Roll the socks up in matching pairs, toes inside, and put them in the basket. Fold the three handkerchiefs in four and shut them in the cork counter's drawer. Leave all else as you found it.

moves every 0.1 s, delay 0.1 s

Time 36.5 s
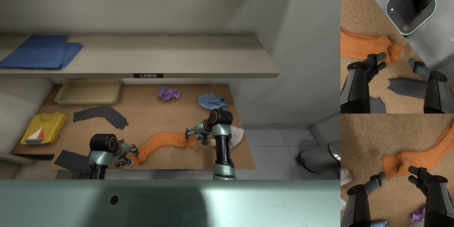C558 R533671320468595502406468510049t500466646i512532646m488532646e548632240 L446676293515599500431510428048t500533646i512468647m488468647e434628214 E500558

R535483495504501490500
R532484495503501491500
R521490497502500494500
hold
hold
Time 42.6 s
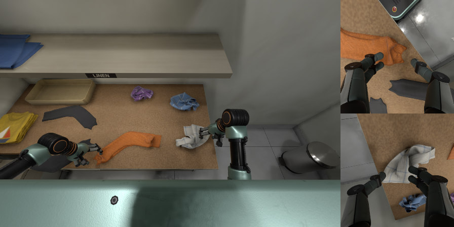C558 R549664318483598509402482510049t500466646i512532646m488532646e560632238 L396679295512599502431510428059t500539646i512462647m488462647e368585226 E500558

L506506503502499502500
L507506503502499502500
L507506503502499503500
L506506502
L504505501501500502500
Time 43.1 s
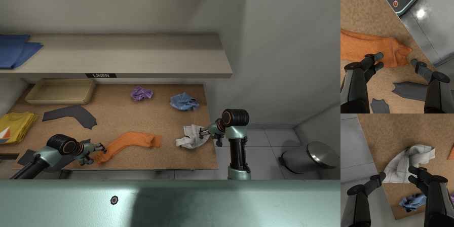C558 R549664318483598509402482510049t500466646i512532646m488532646e560632238 L399683297507600506432509428060t500539646i512462647m488462647e377599221 E500558

L502505500
L501505499
L500505499
L501505499
L501505499
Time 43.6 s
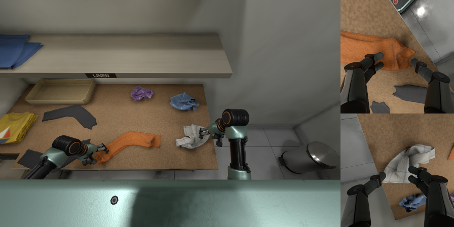C558 R549664318483598509402482510049t500466646i512532646m488532646e560632238 L400686298506600506431509428060t500539646i512462647m488462647e381603220 E500558

L501503499
L500502500
L500502500
L501502499
hold
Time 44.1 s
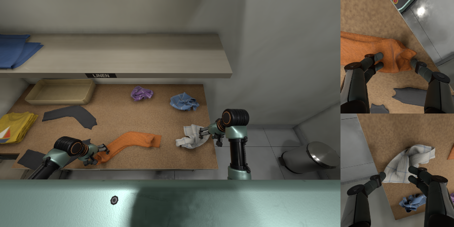C558 R549664318483598509402482510049t500466646i512532646m488532646e560632238 L400688298506600506431508428060t500539646i512462647m488462647e382605220 E500558

Lt500501500
hold
hold
L501501500501499498500t500495500i500505500m500505500
L502501500502499497500
L502501501503500497500i500505500m500505500
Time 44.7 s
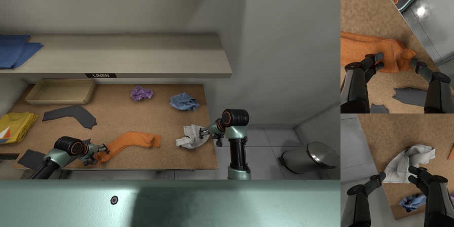C558 R549664318483598509402482510049t500466646i512532646m488532646e560632238 L399688298506600507432509428059t500540645i512464647m488464647e382605220 E500558

L503501501503500497500i500506500m500505500
L504501502503500497500i500506499m500505500
L504502503504500497500t500499500i500506499m500505500
L504502503504500496500i500506500m500505500
L504502503504500496500t500499500i500505500m500506500
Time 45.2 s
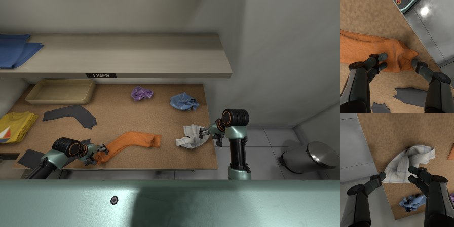C558 R549664318483598509402482510049t500466646i512532646m488532646e560632238 L400688299509599511432514428053t500542645i512473646m488471647e380602220 E500558

L504503503504499496500t500499500i500505500m500505500
L503503502504499496500t500499500i500505500m500505500
L504503502504500496500t500499501i500505500m500506500
L504504503504500496500t500499501i500505500m500506500
L504504503504500496500t500499501i500505500m500506500
